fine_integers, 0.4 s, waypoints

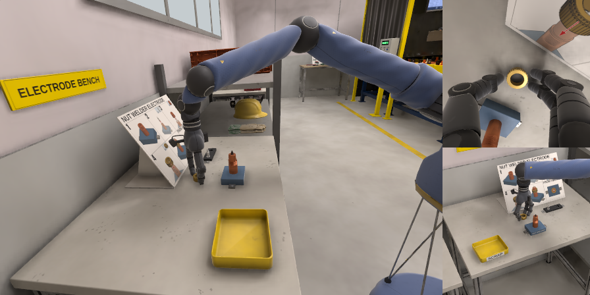R 969 -116 23, 0 1 -100, 36 -93 -1, 50, tips 0 -36 176, 15 37 178, -15 36 178. Base. Camera 813 608 425, 8 -92 -38, -100 -6 -8
96938,-11620,2297,-30800,-5760,40,4975,0,-3596,17631,1517,3677,17812,-1517,3580,17814,0,0,0

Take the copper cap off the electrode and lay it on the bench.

96344,-11701,12444,-31103,-5594,-5171,4855,0,-3610,17623,1517,3519,17792,-1517,3449,17790,-4,-4,1
